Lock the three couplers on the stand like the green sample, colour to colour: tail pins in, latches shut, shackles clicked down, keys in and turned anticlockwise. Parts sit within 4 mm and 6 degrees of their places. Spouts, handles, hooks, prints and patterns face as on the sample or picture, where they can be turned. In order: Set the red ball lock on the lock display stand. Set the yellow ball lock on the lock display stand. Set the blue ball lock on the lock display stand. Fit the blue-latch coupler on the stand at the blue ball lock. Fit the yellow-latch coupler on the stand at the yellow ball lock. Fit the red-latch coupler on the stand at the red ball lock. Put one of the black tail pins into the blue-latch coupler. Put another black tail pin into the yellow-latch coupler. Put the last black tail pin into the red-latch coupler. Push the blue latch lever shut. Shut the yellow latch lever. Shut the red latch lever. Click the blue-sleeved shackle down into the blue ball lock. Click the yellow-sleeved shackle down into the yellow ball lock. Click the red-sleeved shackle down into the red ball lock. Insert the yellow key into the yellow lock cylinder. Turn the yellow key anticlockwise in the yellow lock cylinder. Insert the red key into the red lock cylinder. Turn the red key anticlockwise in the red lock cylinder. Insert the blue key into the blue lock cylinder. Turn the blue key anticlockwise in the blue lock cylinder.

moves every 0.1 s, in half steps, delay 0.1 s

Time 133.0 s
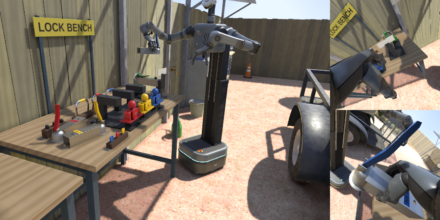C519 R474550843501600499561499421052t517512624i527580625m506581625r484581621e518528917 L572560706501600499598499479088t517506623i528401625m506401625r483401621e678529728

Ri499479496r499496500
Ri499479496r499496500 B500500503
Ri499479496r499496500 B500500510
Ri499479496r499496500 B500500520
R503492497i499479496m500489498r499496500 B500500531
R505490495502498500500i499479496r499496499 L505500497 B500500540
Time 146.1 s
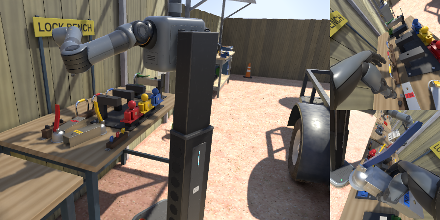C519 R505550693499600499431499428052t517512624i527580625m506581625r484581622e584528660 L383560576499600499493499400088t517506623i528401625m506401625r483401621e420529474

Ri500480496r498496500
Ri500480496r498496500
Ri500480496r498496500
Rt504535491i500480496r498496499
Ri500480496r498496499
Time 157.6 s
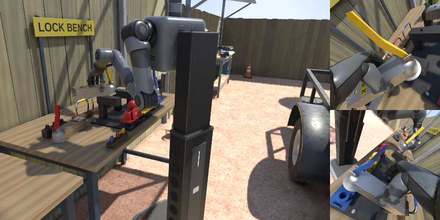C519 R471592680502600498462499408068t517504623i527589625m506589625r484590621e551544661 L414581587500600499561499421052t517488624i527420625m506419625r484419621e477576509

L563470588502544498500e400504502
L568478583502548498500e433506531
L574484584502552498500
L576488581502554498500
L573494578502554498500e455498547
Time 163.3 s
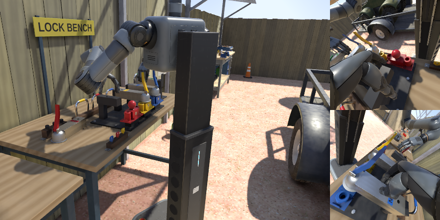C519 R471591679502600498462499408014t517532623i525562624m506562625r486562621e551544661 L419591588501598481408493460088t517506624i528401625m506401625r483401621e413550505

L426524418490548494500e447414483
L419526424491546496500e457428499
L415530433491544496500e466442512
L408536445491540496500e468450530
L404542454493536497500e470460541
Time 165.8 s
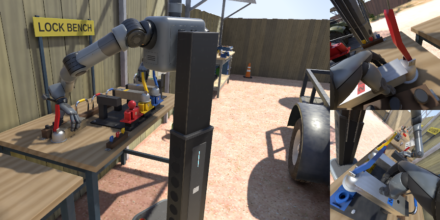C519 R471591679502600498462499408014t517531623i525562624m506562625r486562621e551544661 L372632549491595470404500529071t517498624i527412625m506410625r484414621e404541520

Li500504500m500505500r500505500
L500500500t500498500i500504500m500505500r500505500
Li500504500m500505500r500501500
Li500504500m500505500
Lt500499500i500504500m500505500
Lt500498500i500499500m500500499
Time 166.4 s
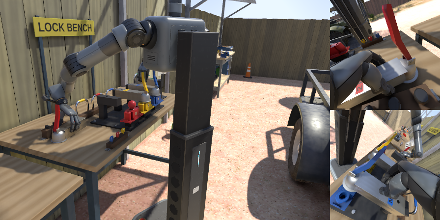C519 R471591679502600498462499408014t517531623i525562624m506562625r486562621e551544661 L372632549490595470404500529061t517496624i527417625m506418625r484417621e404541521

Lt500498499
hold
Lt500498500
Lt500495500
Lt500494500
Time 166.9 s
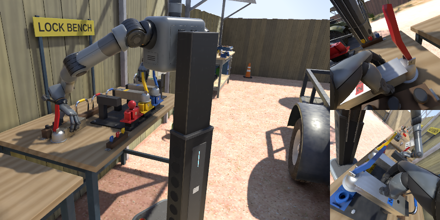C519 R471591679502600498462499408014t517531623i525562624m506562625r486562621e551544661 L372632549490595470404499529059t517492624i527416625m506417624r484417621e404541521

hold
Lt500498500i500501500
Lt501485499i499508500m500504500r500502500
Lt501472495i499515498m500508499r500504500
Lt502466492i499519497m500510498r500505500
Lr500505500
Lt503466492i498520497m500512498r500506500
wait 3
L500492500500498500500
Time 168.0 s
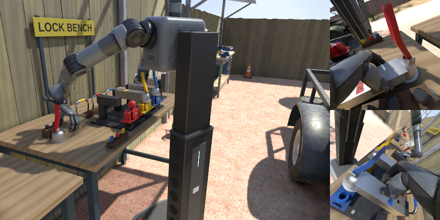C519 R471591679502600498462499408014t517531623i525562624m506562625r486562621e551544661 L372632549490595470404499529052t517487624i527419625m506418624r484418621e404541521

L500474500
L503450503500496500500
L512424510498488500500
L529404520498478500500e485456460
L546402533498468500500e489454459
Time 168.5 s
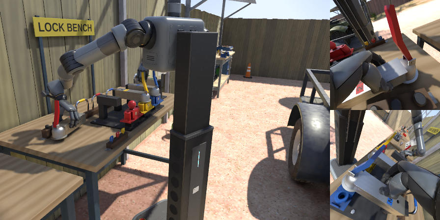C519 R470592679502600498462499408014t517531623i525562624m506562625r486562621e551544661 L373622551493595469403500522052t516487624i527419625m506418624r484418621e401534513

L559410542500462500500e494462462
L566424547500456498500e498472466
L566436547498450498500e499474469
L568444548498448498500e501474469
L568450548500448498500e503476469
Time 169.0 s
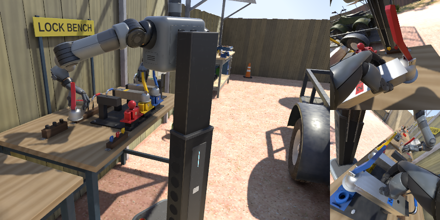C519 R470592679502600498462499408014t517531623i525562624m506562625r486562621e551544661 L392601563506595468402499478052t516487624i527419625m506419624r484418621e401526503

L570454548500446498500e505476468
L571456550500446498500e507474468
L571458552502446498500e508474470
L573460551502446498500e508474472
L575460553500448498500t505465491e506468474
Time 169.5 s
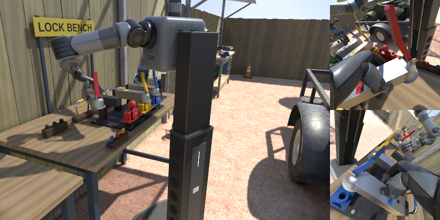C519 R470592679502600498462499408014t517531623i525562624m506562625r486562621e551544661 L409592575519595474422499438052t516487624i527419625m506418624r484418621e403519494

L575462553500452498500e506474480
L578464556502454500500e505482487
L578468554502460500500e501488496
L571474550502470498500e497500505
L561484546502478498500e495514513
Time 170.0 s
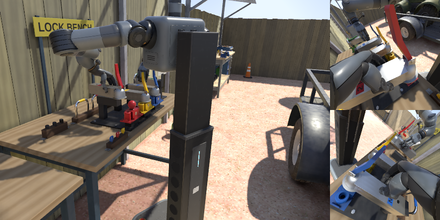C519 R471592679502600498462499408014t517531623i525562624m506562625r486562621e551544661 L432584590529594484455499411052t517487624i527419625m506419624r484419621e404515492

L551494538502484500500e496522517
L539504528502490500500e497524515
L524510517
L512510508
hold
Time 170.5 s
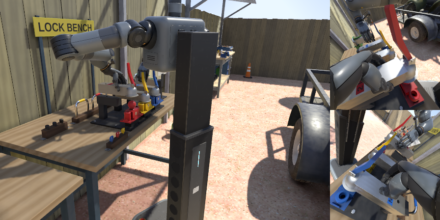C519 R470592679502600498462499408014t517531623i525562624m506562625r486562621e551544661 L441586597530594487462499407052t517487624i527419625m506419624r484419621e403521495

hold
L500494500
hold
hold
hold
hold
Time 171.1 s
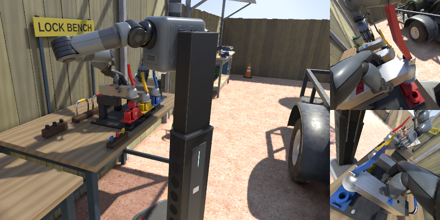C519 R470592679502600498462499408014t517531623i525562624m506562625r486562621e551544661 L441587597530594487462500407052t517487624i527419625m506419624r484419621e403522495

L502504498500502500500
L502516498500504500500
L500522498
L498524498
L500530500
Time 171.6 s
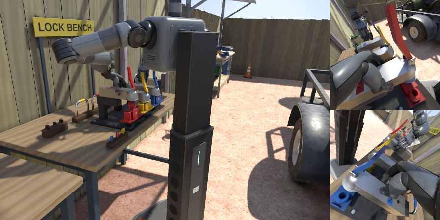C519 R470592679502600498462499408014t517531623i525562624m506562625r486562621e551544661 L440593597530595487460500408052t517487624i527419625m506419624r484419621e404525496

L502536500
L502534500
L500530500
L500524500
L500518500
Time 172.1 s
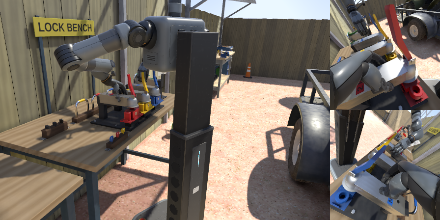C519 R470592679502600498462499408014t517531623i525562624m506562625r486562621e551544661 L440603597530594487460500408052t517487624i527419625m506419624r484419621e405531497

L502512500
L500506500
L500502500
hold
hold
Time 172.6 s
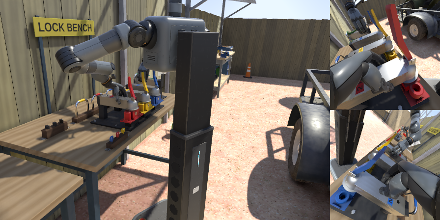C519 R471591679502600498462499408014t517531623i525562624m506562625r486562621e551544661 L441605597530595487460500408052t518487624i527419625m506419624r484419621e406532498

R500476500500502500500 L500506500500498500500t502473495i499514498m500509499r500504499
R502448500500504500500 L500504500t500491500i500505500m500503500r500501500
R504422499500508500500 L500504498500500500500t500501500i500499500m500499500r500499500
R508406498500512502500 Lt500501500i500499500m500498500r500498500
R515394495500518502500e534468515 L500504498t500501500i500498500m500498500r500498500
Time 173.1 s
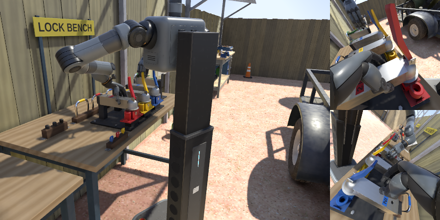C519 R471576679501600498456499410014t517531623i525562624m506562625r486562621e554541663 L441605597529595487460500408056t518490624i527417625m506417625r484418621e406532497

R526390490500524500500 Lt500501500i500498500m500497500r500497500
R549402481500526500500 Lt500506500i501494500m500495500r499494500
R573424469500526502500 L500496500t499508500i501492500m500492500r499493500
R592470463500524502500 L496478501t499506500i501494500m500495500r500496500
R598510462500524500500 L488458503t499502500i500499500m500499500
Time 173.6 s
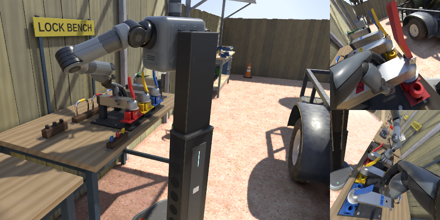C519 R486554673499600500437500423014t517531623i525562624m506562625r486562621e575535661 L440604597530595487460500408070t517497624i528409625m506410625r484411621e405531497

R589536466498520500500 L472440502500498502500m500501500
R572546472498514500500 L450432497501494504500t500499500
R551546478500508498500 L422450481499490506500
R537542483500506498500 L396476464500484508500
R526532488 L385498454501480512500
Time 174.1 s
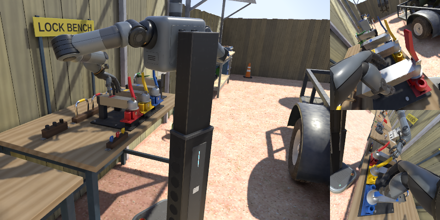C519 R505566665499600500427499432014t517531623i525562624m506562625r486562621e596537646 L420591592525596491470499405069t517496624i527410625m506411625r484411621e404517491

R519522492500502500500 L386512450501478514500
R509512496 L390520449502474516500e512448473
R504504499 L393526450502472518500e512454479
L393530450502472518500
L393532450502474516500
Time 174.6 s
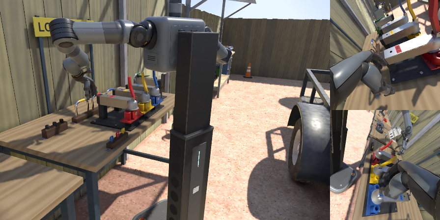C519 R507568665499600500427499432014t517531623i525562624m506562625r486562621e599537643 L389597579512599497494498400069t517496624i527411625m506411625r484411621e407505484

L394536450502476516500
L399540451502478516500
L410544455501480512500
L422542464500486508500
L441542472499492506500
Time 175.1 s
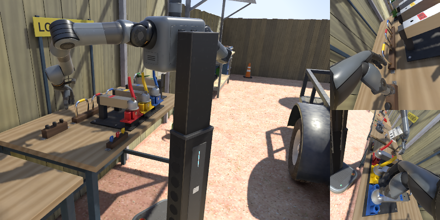C519 R507568665499600500427499432014t517531623i525562624m506562625r486562621e599537643 L366607568502600499511499401069t517496624i527411625m506411625r484411621e408510483

L456540479499494506500
L475536487
L488526494
L498514498
hold
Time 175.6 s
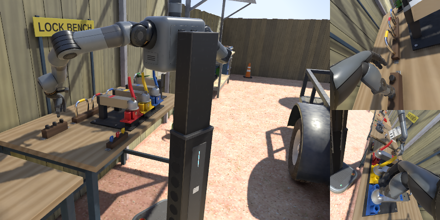C519 R507568665499600500427499432014t517531623i525562624m506562625r486562621e599537643 L360615565499600499513499401069t517496624i527411625m506411625r484411621e408517485

L500500500
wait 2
L500512500t500496500i500504500m500506500r500505500
L498526500t500491500i499509500m500511500r501511500
L498534502t500490500i499510500m500512500r501512500
L498534502t500490500i499510500m500512500r501512500
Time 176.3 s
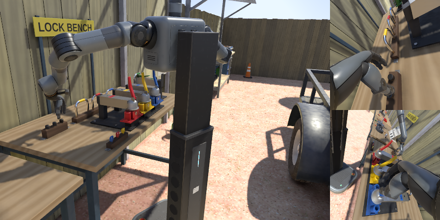C519 R507568665499600500427499432014t517531623i525562624m506562625r486562621e599537643 L359619565499600499513499401057t517491624i527416625m506418625r484418621e408521486

L500532502t500491500i499512500m500512500r501512500
L500526500t500491500i499512500m500512500r501512500
L500518500t500490500i499513500m500512500r501512500
L500512500t500489500i499514500m500512500r501511500
Lt500488500i499507500m500506500r501506500
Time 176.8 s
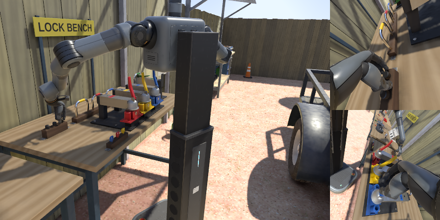C519 R507568665499600500427499432014t517531623i525562624m506562625r486562621e599537643 L359626565499600499513499401022t517476624i525436625m506438625r486438621e409527488

Li500503499m500501499r500505500
Lt500495498i500505498m500501499r500504500
Lt502485494i499513495m500506497
Lt503475489i498519493m500510496
Lt503476490i499518493m500509496
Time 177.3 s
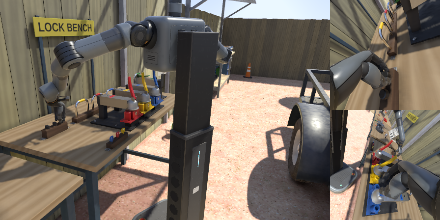C519 R507568665499600500427499432014t517531623i525562624m506562625r486562621e599537643 L359627565499600499513499401013t517469623i525438625m506440624r487444621e409527488

Lt503474489i498519492m500509496
Lt503481493i499515494m500507497
L500496498t503484494i499514495
L500478498e495476495
L502454498t503480492i499515494
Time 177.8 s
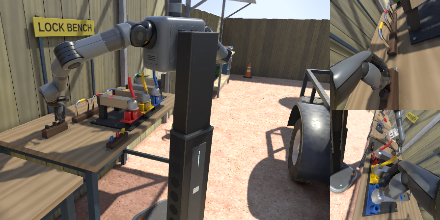C519 R507568665499600500427499432014t517531623i525562624m506562625r486562621e599538643 L359626565499600499513499401013t517469622i525439625m506440624r487444621e408525487

L503428503t503477491i499517493m500508496
L509410512t504474489i498519492m500509496
L529410537
L547418565t504477491i499516493m500508496
L560436583t504479492i499516494m500508497
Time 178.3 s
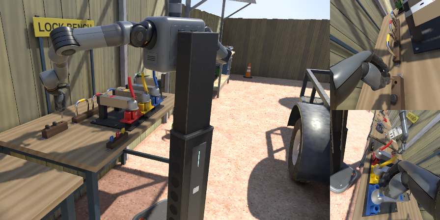C519 R507568664499600500427499432014t517531623i525562624m506562625r486562621e599538643 L363606571499600499514499401012t516468622i525439624m506440624r487444621e407510485

L566450592t504477491
L569460597t504478492
L569466597t503482494i499514495m500507497
L571472599t503484494i499513495
L572474603
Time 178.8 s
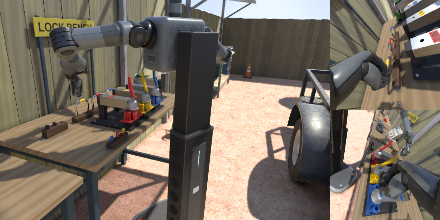C519 R507568665499600500427499432014t517531623i525562624m506562625r486562621e599538643 L382593596499600499514499401013t517469622i525439624m506440624r487444621e404519491

L572476603502500500500m500506497
L575476604
L574476602
L574474602
L572476601
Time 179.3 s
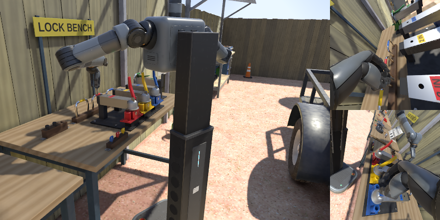C519 R507568665499600500427499432014t517531623i525562624m506562625r486562621e599538643 L402587624499600500514500401013t517470622i525439624m506440624r487444621e402536513

L574476600
L574476600e510520608
L574474600e515510611
L574474600t503479493i499514495m500507497e523506614
L574478602t504476492i499516494e532502614
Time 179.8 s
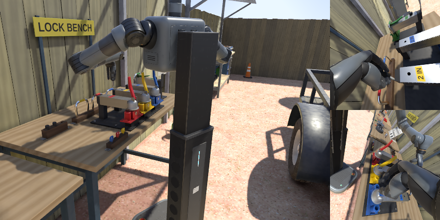C519 R507568665499600500427500432014t517531623i525562624m506562625r486562621e599537643 L422580652499600500514500401013t517469622i525439624m506440624r487444621e406542544

L572480601t504473490i499518493m500508496e539494608
L571484599e546488604
L565492590t504474490m500509496
L557500579
L545512564
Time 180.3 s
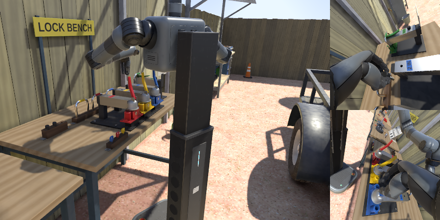C519 R507568665499600500427499432014t517531623i525562624m506562625r486562621e599537643 L443576681499600499514500401012t517468622i525439624m506440624r487444621e419539571

L533520546
L518526527
L507524513
L501516504
hold
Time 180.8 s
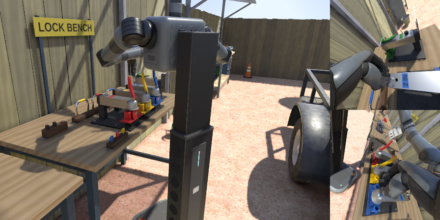C519 R507568665499600500427499432014t517531623i525562624m506562625r486562621e599537643 L448582688499600500514500401012t517468622i525439624m506440624r487444621e426539577

hold
L500500498
hold
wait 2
L502508498504500501500
L503516497506500501500
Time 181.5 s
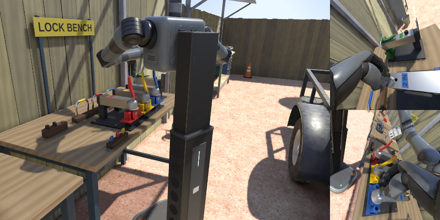C519 R507568665499600500427499432014t517531623i525562624m506562625r486562621e599537643 L448582688499600501514501401012t517468622i525439624m506440624r487444621e426540576

L502526498504500501500
L500532498
L500536498
L500538500t504477491i499517493
L500536500t504484495i499514495m500507497
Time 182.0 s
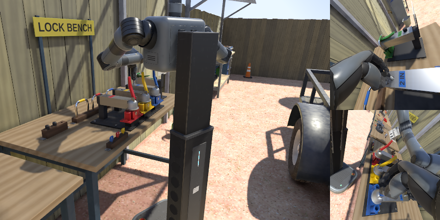C519 R507568665499600500427499432014t517531623i525562624m506562625r486562621e599537643 L448592688498600503514504401012t517469622i525439624m506440624r487444621e427543574

L500530498
L500522498
L500514500m500506497
L500508500
Le496496499
